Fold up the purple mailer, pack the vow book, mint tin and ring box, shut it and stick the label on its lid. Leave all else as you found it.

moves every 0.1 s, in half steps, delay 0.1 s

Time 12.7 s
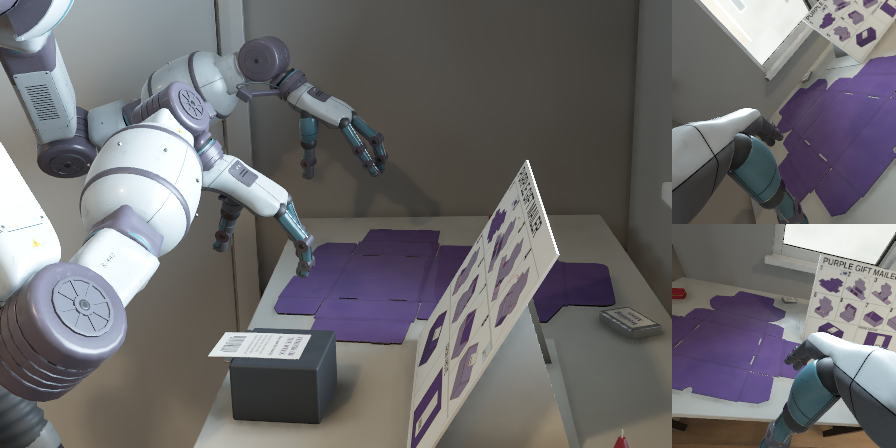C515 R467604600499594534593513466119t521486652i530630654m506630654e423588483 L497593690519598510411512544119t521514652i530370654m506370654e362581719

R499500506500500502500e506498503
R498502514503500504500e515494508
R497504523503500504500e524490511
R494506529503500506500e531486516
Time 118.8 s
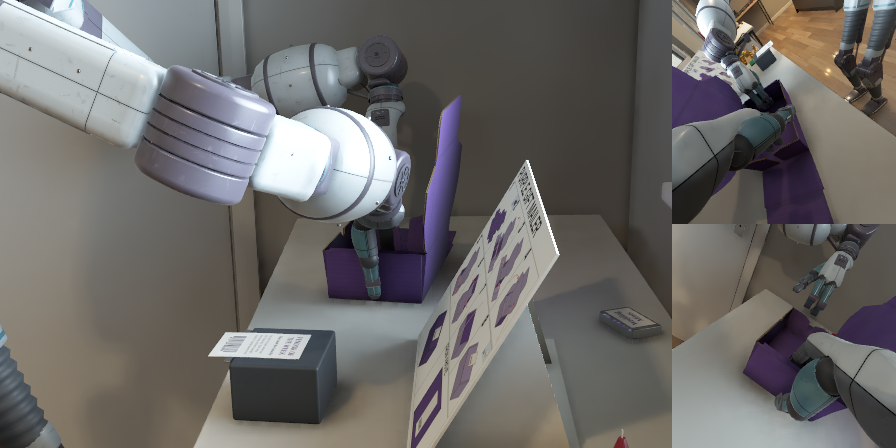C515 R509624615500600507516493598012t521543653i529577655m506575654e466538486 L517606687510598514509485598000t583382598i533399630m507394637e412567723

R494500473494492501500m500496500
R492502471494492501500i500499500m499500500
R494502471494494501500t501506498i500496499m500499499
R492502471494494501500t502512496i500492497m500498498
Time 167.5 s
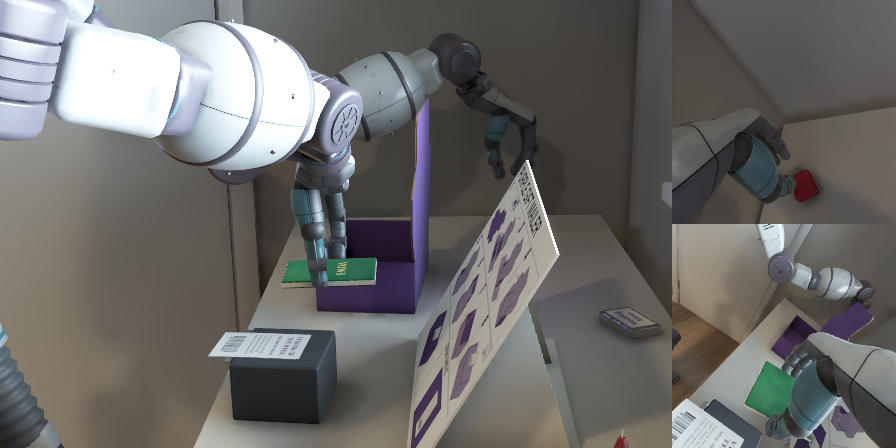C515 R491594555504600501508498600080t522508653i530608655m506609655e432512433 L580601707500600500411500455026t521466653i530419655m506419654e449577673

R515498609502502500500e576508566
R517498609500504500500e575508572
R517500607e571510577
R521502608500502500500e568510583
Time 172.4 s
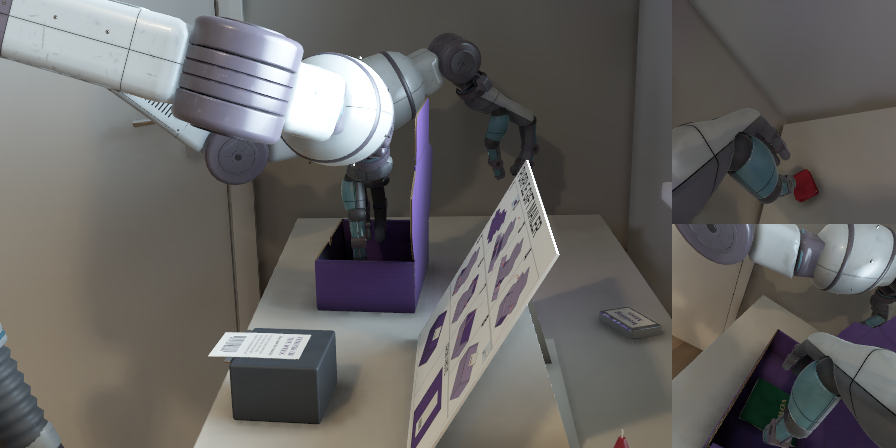C515 R506608628501600500517500598096t522500653i530615655m506616654e473526497 L580601707500600500411500455026t521466653i530419655m506419654e449577673

R478440505e505468491
R490470503e503482495
hold
hold
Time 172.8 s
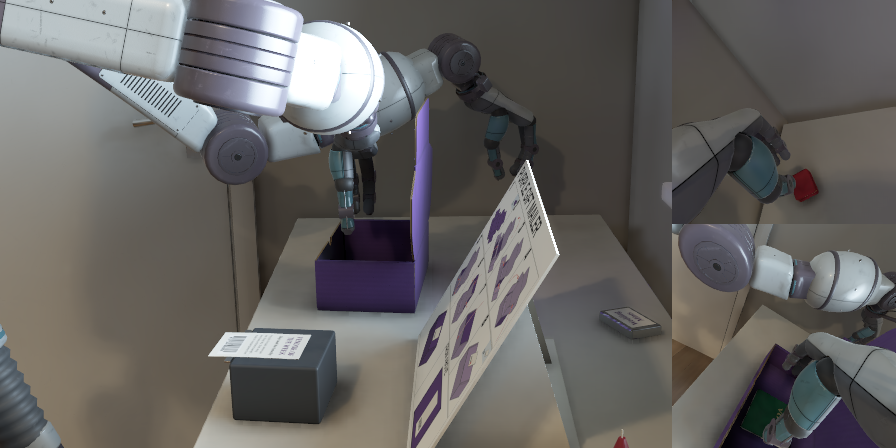C515 R502598629500600500517500598095t522500653i530615655m506616654e474520495 L579601707499600500411499455026t521466653i530419655m506419654e449577673

R502498500
hold
hold
R500500498 L499500496 B500501500
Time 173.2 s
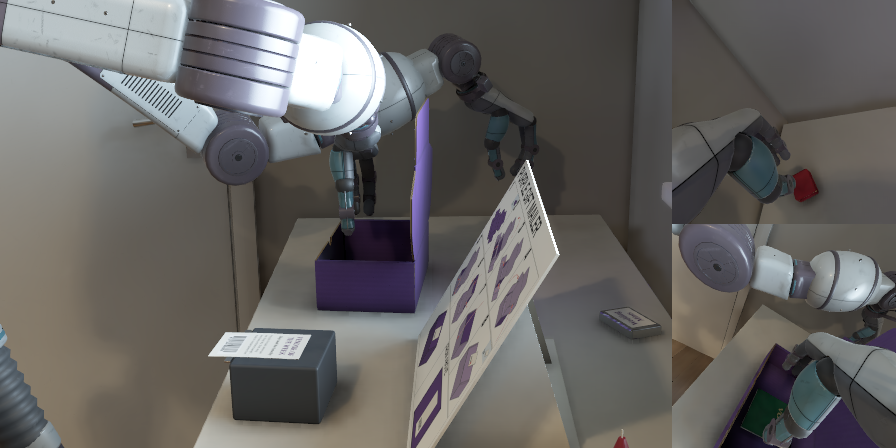C515 R502598629500600500517500598095t522500653i530615655m506616654e475520495 L580601707499600500411500455026t521466653i530419655m506419654e449578673

R499500494 L501500494 B500502500
R499500490 L501502490 B500504501
R500500486 L498500486 B501506501
R498500484 L497500482 B501507501
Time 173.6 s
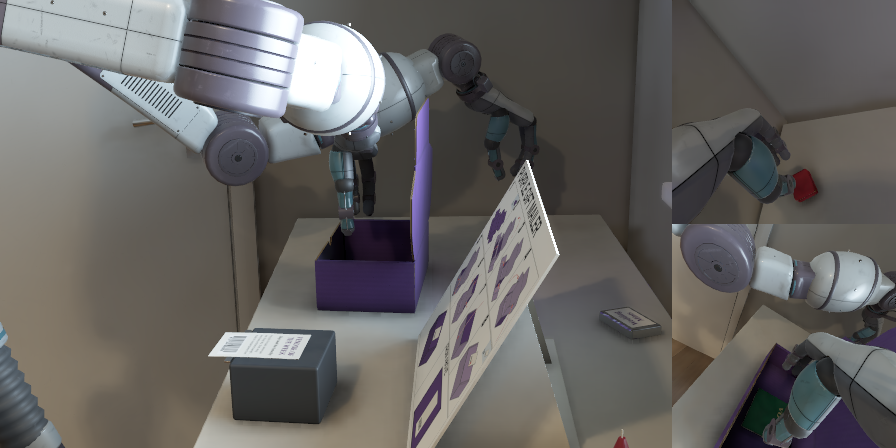C515 R502598629500600500517500599095t522500653i530615655m506616654e474520495 L579601707499600500411500455026t521466653i530419655m506419654e449578674

R497500482 L499502480 B501509501
R497502478 L501502476 B501510502
R498500474 L500500472 B501511502
R498500472500502500500 L500500470500502500500 B501512502
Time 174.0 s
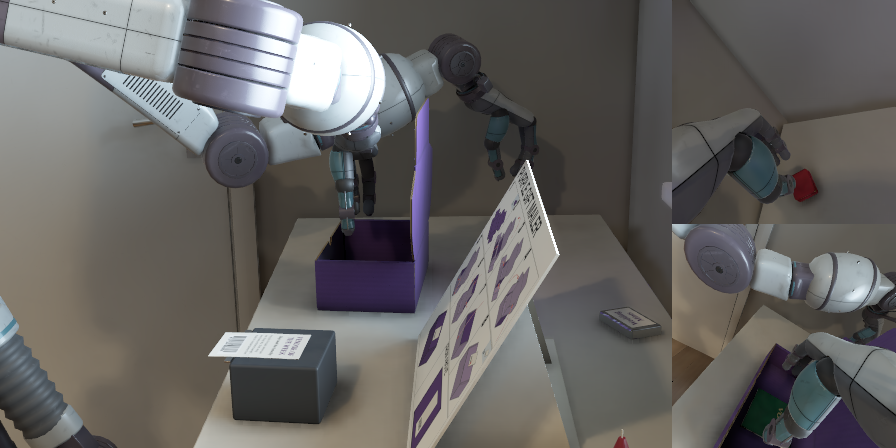C515 R502598629500600500517500599095t522500653i530615655m506616654e474520495 L580601707500600500411500455026t521466653i530419655m506419654e449579676

R496500468 L499500466 B501514502
R495500466e490492469 L499500466 B501515503
R497500466e488490469 L499500464 B502515503
R495500466e487494467 L499500462 B502515503
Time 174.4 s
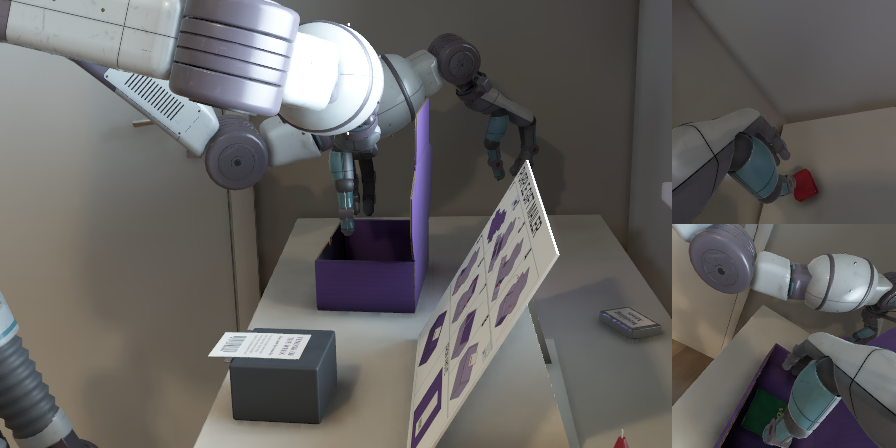C515 R502598629500600500517500599095t522500653i530615655m506616654e473519495 L579601707500600500411500455026t521466653i530419655m506419654e449581679

R497500462500502502500e485496468 L498500458500502500500 B502516502
R496502460 L496504458 B501517502
R497498462 L500496460 B501517503
R493500465 L498500460 B501516503
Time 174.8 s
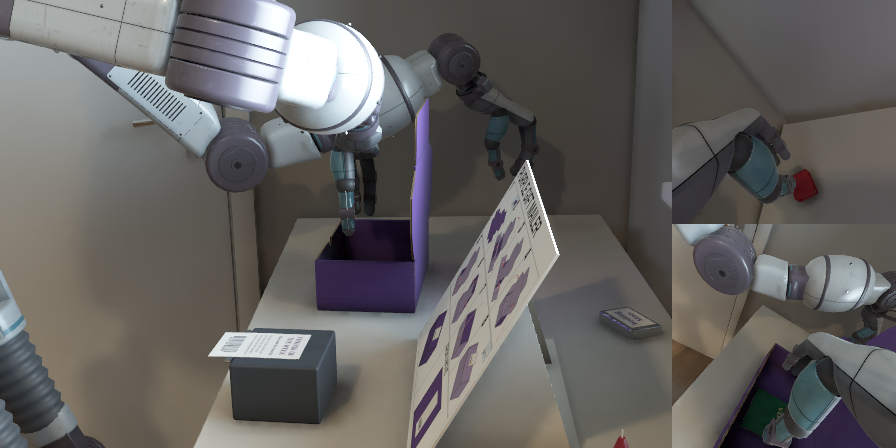C515 R502598628500600500517500599095t522500653i530615655m506616654e472518495 L580600707500600500411500455026t521466653i530419655m506419654e449583682

R495502464500502500500 L496504460 B502516503
R497500462 L498500460500502500500 B502516503
R497500464 L501500462 B502515502
R497500466e486490474 L499500466 B501514502
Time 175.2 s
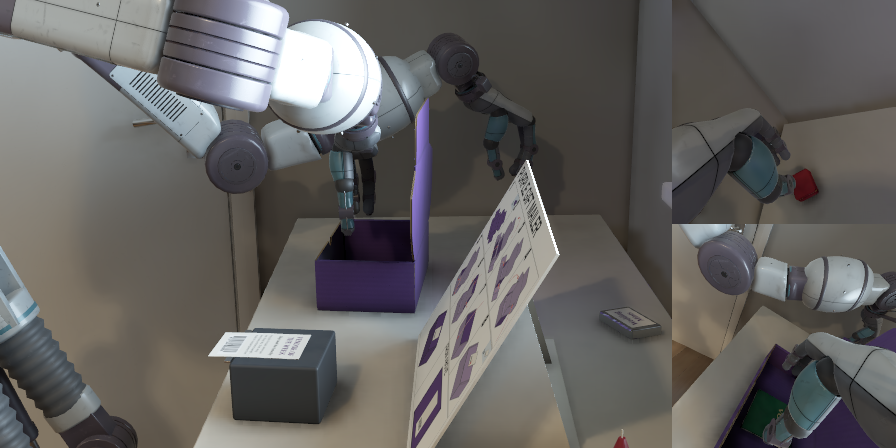C515 R502598629500600500517500599095t522500653i530615655m506616654e470518496 L579601707500600500411500455026t521466653i530419655m506419654e449585686

R496500468 L499498466 B501514502
R496500470 L498498468 B501513502
R496502474 L498500472500502500500 B501511502
R499500476498502500500 L501502476 B501510502
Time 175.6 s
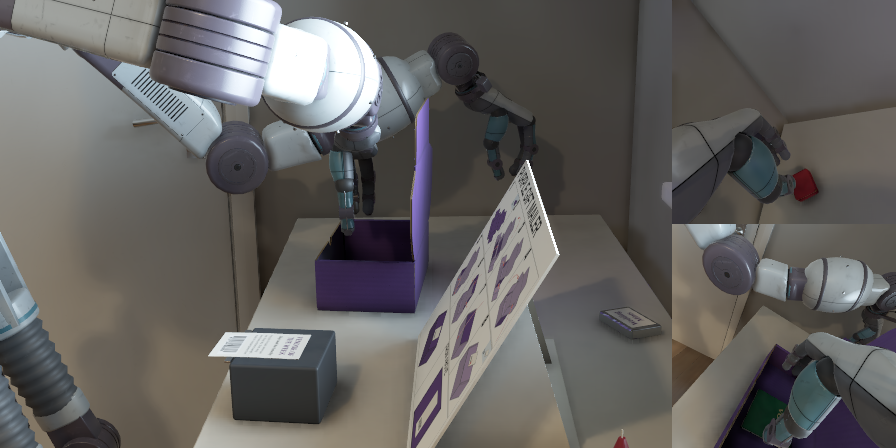C515 R502598629500600500516500599095t522500653i530615655m506616654e469517497 L579601707500600500411500455026t521466653i530419655m506419654e449586688

R499500478 L501500478 B501509502
R497500482 L499500480 B501508501
R496502486 L498500486 B501506501
R499500490 L499500490 B500504501
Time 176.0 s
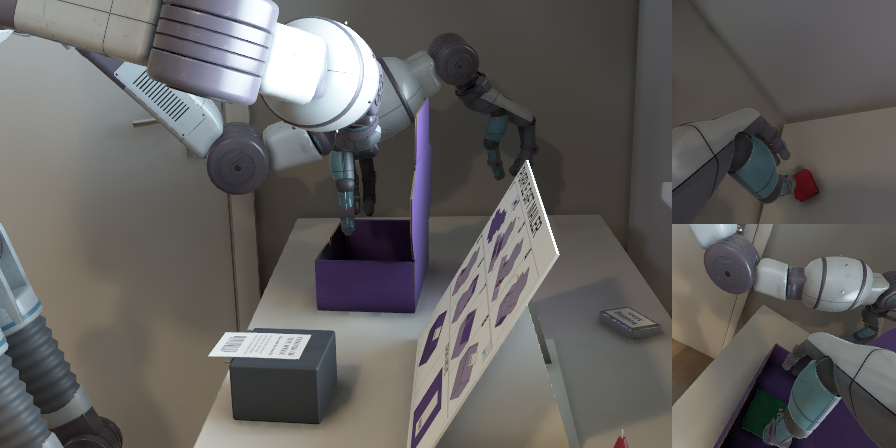C515 R502598629500600499517500599095t522500653i530615655m506616654e468516498 L579601708500600500411500455026t521466653i530419655m506419654e449586691

R499500494 L501500492 B500502501
R499500496
hold
hold
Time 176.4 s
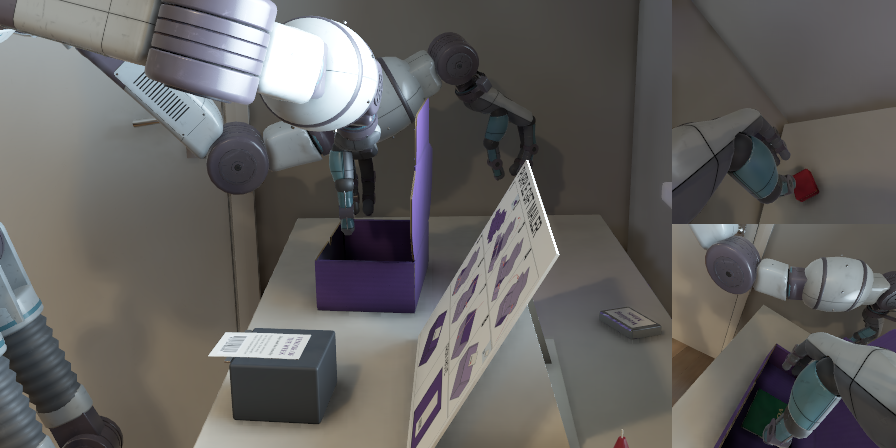C515 R502598629500600499517501599095t522500653i530615655m506616654e467516498 L579601708500600500411500455026t521466653i530419655m506419654e449586691

hold
hold
R492484483500508502500t500496500i500504500m500504500
R485464462503518506500t500494500i500507500m500506500
R476444441505528507500m500506500
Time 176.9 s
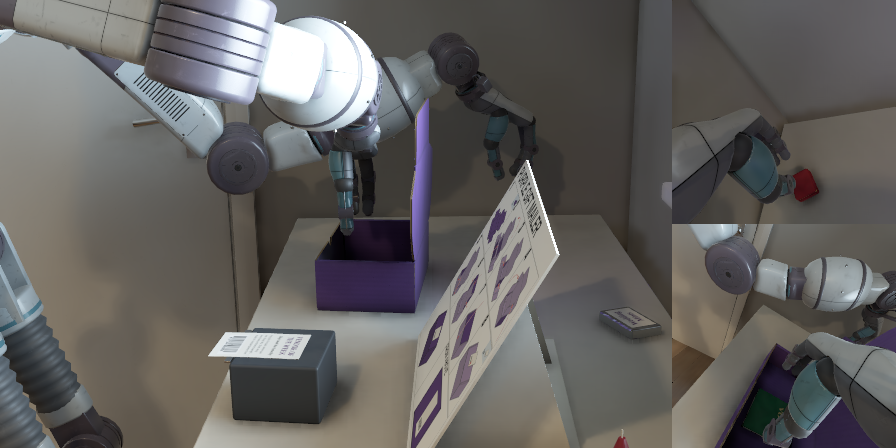C515 R501597628499600499519501598097t522499653i530617655m506617654e466516496 L579601708500600500411500455026t521466653i530419655m506419654e449587691

R470432430505536509500
R467426424506540511500t500499500e430464419
R471426423506540511500e426462421
R479424424506542511500e425464430
